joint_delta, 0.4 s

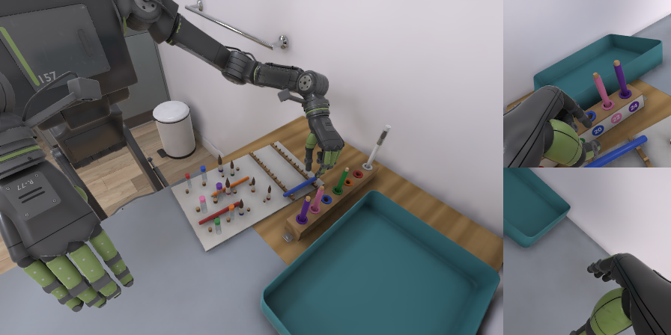R joints 73 34 -57 109 -132 99 -122, 524 -130 245, 0 0 -100, 100 0 0, 96, tips 15 -12 123, 21 106 124, 4 106 125, -13 107 122, -28 104 102. L joints 28 46 -12 81 75 -58 -14, 572 340 91, 12 -34 -93, -94 25 -21, 10, tips 15 -29 125, 15 -64 125, 6 -44 74, -10 -40 66, -22 -39 60. Torso joints 425. Base. Camera 769 -98 570, -48 49 -73, 70 71 2

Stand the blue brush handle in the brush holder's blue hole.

L468481534451580493477499t500500500i500501500m500500501r500500500l500500500 B500500500
